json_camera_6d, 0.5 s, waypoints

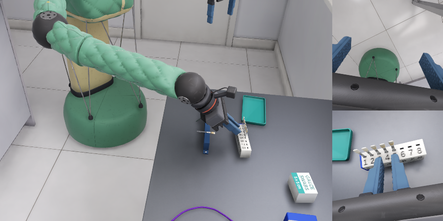R 210 53 1054, 69 55 47, 0 65 -76, 13. L 208 -364 1333, -3 78 63, -73 41 -55, 110. Camera 755, 3 -78 -62
{"right": {"position": [0.210, 0.053, 1.054], "rotation": [0.722, -0.524, -0.451, -0.003, 0.650, -0.760], "gripper": 0.013}, "left": {"position": [0.208, -0.364, 1.333], "rotation": [0.685, 0.473, -0.555, -0.728, 0.413, -0.547], "gripper": 0.110}}

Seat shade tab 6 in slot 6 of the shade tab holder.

{"right": {"position": [0.176, -0.016, 1.118], "rotation": [0.988, -0.093, -0.126, -0.032, 0.669, -0.742], "gripper": 0.013}, "left": {"position": [0.207, -0.364, 1.333], "rotation": [0.685, 0.472, -0.555, -0.728, 0.413, -0.547], "gripper": 0.110}}
